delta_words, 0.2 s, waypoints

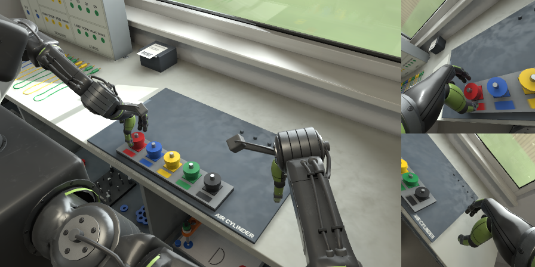R 157 552 474, -1 100 -1, 30 1 96, 58, tips 15 10 124, 24 83 125, 6 83 125, -10 40 66, -21 40 59. L -207 641 751, 0 100 -1, -32 -1 -95, 59, tips 15 -10 124, 24 -83 126, 6 -84 125, -10 -40 66, -22 -39 59. Base. Camera 709, -2 65 76, 100 2 0

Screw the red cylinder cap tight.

R right 0 close 1t500500500i500500500m500500500r500500500l500500500 L down 4 near 1 ccw 10 tipleft 1 open 1t500500500i500499500m500500500r500499500l500500500 B500500500
